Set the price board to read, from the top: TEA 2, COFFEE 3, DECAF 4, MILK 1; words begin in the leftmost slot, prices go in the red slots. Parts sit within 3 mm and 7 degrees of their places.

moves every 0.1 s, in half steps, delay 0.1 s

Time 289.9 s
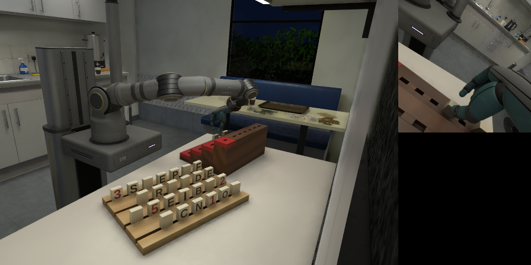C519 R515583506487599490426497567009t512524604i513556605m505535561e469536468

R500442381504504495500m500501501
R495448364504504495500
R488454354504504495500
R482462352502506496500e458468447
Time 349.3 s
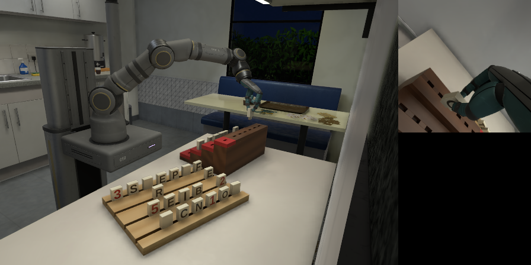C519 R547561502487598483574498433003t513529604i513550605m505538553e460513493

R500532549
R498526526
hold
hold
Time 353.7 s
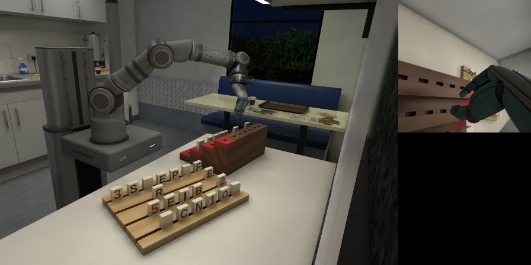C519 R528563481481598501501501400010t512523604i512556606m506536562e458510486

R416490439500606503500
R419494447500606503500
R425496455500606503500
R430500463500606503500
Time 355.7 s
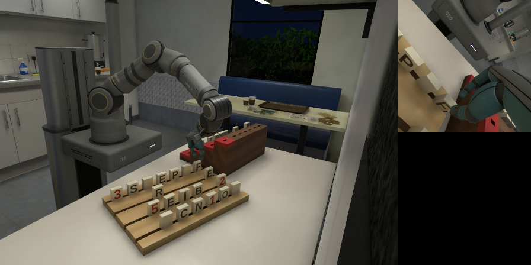C519 R496590445516598513435500576010t512523604i512556606m506536562e459513475

hold
R500500500500498500500
R500512500500494500500
R500526500500490500500
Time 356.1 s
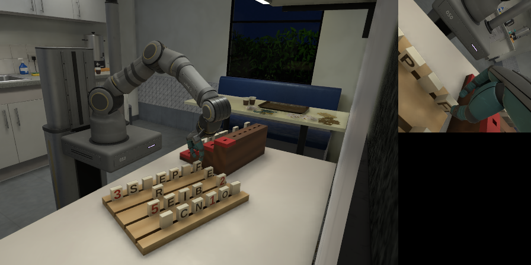C519 R496591445516598513435500576010t512523604i512556606m506536562e460514475

R500532497500490500500
R500528497t500503500i500496500
R499518498t500502499i500497499
Rt501506498i501493498m500500499
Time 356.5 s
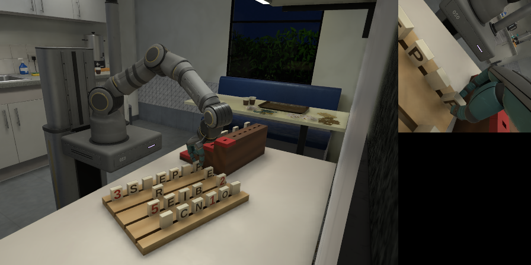C519 R496595445515598514432500573007t513525604i513553605m506536562e461516474

Rt500504500i500497500m499500500
Rt500502500i500497500
Rt500504499i501494498m500500498
Rt500505498i501493497m500500497
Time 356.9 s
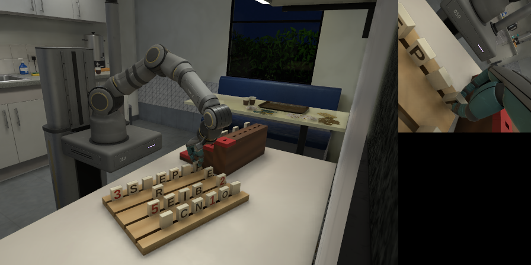C519 R496596445515598514432500573003t513528604i513550605m505536562e461516474

Rt500507498i501493498
Rm500500497
R499494498
R499486498m500500497
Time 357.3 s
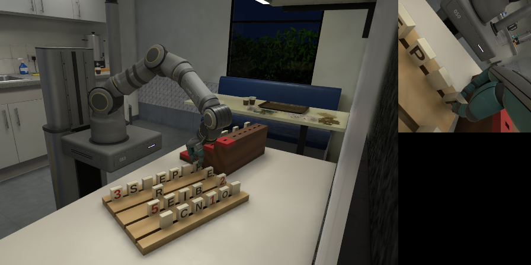C519 R496596445515598514432500573002t513528604i513550605m505537558e461516474

R499470498t501506499
R500454500500498500500
R500442503500488500500m500500498
R498438504501474502500
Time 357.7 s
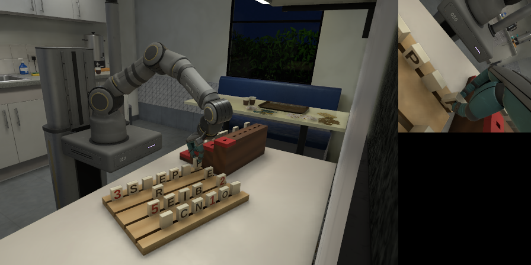C519 R496589445515598514430501572002t513528604i513549605m505537556e460514475

R499438508501454502500
R500438510501436502500t501507498i501493498m500500498
R502438513500418500500
R505438514500406500500
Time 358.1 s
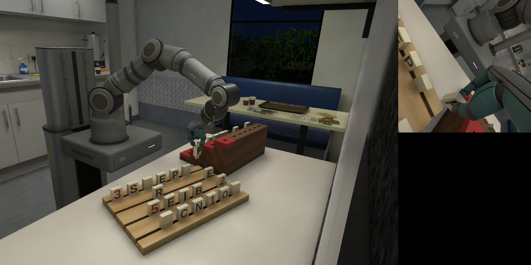C519 R495579447509598518411500545002t513528604i513549605m505537554e458511478

R511440512500400500500
R518440512500398500500m500501499
R525442512498398501500
R529446514498398501500
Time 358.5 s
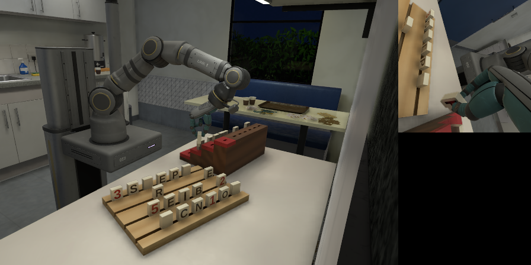C519 R498569449498598521401500488003t513528604i513549605m505538553e457509483

R536450516498398501500
R544456521501398502500
R552462525500398500500
R556470531500398500500
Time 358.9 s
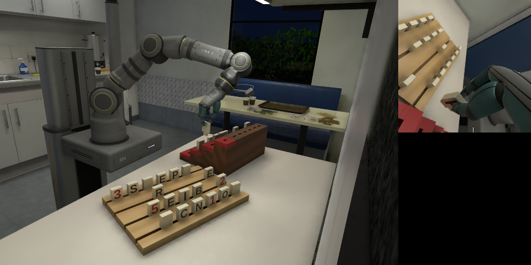C519 R504561453486598515425500434003t513528604i513549605m505538553e454506489

R559476539498398501500
R563480549498398501500
R567486558500396500500
R570490568499396498500
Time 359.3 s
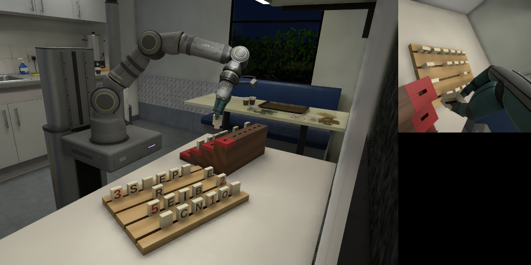C519 R515557460479598504476499403003t513528604i513549605m505538553e450503494

R571496580499398498500
R570500593499398498500
R568506604502402499500
R561512611502406499500
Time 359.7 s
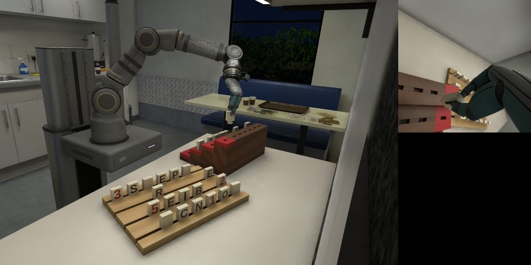C519 R527557475481598491535499406003t513528604i513549605m505538553e446501498

R550518607502418499500
R538526593499434498500
R525534568502454499500
R515540546502470499500
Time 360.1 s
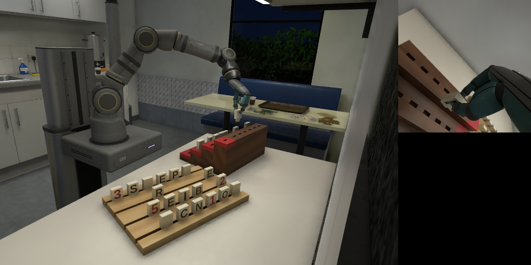C519 R534561491486598484570498429003t513528604i513549605m505538553e445500500

R506530523502484499500
R501516509
R500504500
hold
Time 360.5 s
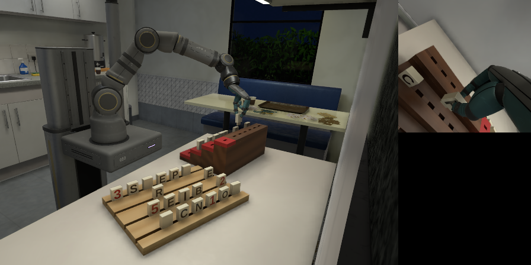C519 R535565494488598484575498434003t513528604i513549605m505538553e445501501

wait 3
R499498496
hold
hold
R499524496504496502500
R501546494508494504500
R501554494508494504500
